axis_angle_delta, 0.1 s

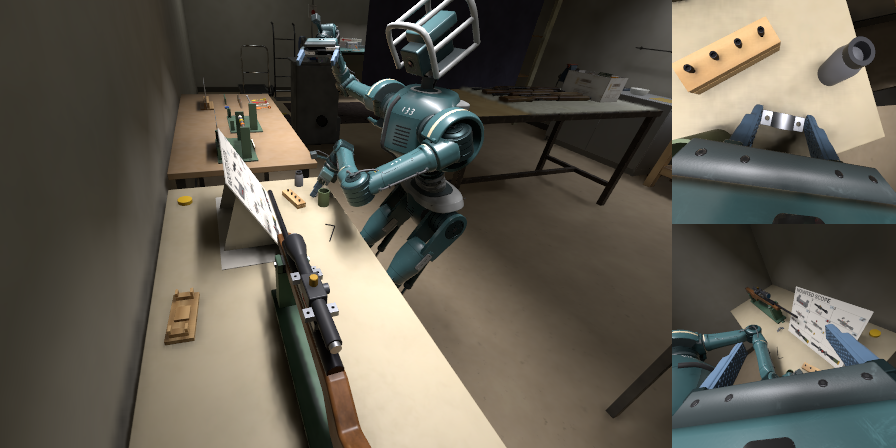R 343 -219 472, 46 81 -36, 85 -52 -8, 110. L 353 -145 15, 43 -23 -87, -47 -88 0, 57. Base. Camera 699 972 629, -31 -77 -55, -94 33 7

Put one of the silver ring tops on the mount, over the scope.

right position: 0.0 0.0 0.0
left position: 0.1 0.1 0.4; rotation: 0.44 0.81 0.38 0.1; gripper: 4.7
